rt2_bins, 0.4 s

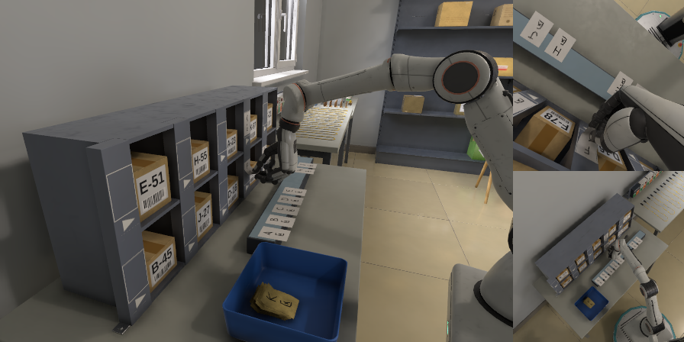R 787 -102 101, 78 16 -60, -60 -9 -80, 0, tips 22 54 177, 34 74 178, 9 76 178, -14 57 91, -30 56 83. Base. Camera 286 750 485, 48 -80 -36, -85 -52 1

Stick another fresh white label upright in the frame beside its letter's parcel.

0 136 129 122 133 100 126 255 128 128 128 128 128 128 128 128 128 128 128 128 128 128 128 128 128 128
